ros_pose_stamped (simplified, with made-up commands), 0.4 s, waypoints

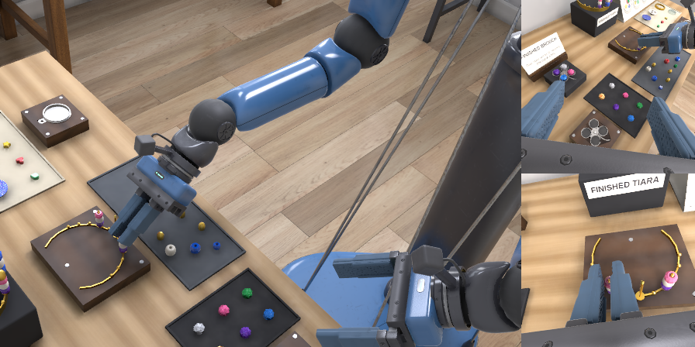R 634 -131 69, 79 21 -58, 26 -97 0, 12. L 492 190 222, 57 -63 -53, -74 -67 0, 94. Base. Camera 858 444 861, -44 -54 -72, -84 53 12
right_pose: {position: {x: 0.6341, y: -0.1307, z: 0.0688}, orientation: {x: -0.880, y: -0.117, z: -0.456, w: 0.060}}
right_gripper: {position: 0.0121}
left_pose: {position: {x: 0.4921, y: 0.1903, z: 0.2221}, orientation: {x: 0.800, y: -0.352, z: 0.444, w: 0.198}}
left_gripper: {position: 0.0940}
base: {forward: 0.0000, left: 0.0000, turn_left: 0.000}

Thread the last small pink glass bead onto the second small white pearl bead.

right_pose: {position: {x: 0.6343, y: -0.1307, z: 0.0675}, orientation: {x: -0.880, y: -0.117, z: -0.455, w: 0.060}}
right_gripper: {position: 0.0271}
left_pose: {position: {x: 0.4920, y: 0.1902, z: 0.2222}, orientation: {x: 0.800, y: -0.352, z: 0.445, w: 0.198}}
base: {forward: -0.0001, left: 0.0000, turn_left: 0.000}
